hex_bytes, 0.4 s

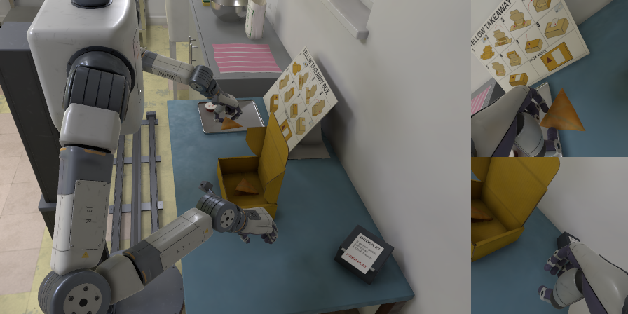R 116 827 614, 12 99 7, 87 -14 47, 28, tips 15 25 124, 21 68 125, 4 69 125, -13 69 121, -27 71 109. L 36 877 1180, 0 100 1, -93 0 -37, 18, tips 17 -24 107, 17 -69 108, 6 -45 63, -11 -43 56, -22 -42 51. Base. Camera 1761, 5 67 74, 100 -8 0

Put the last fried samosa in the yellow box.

800800800800800800B70800800800800800800800800800800800800800800800C47A397AD8028019D8F987FF81980D8007E680E80080080E80280280F8087FF80E800800800
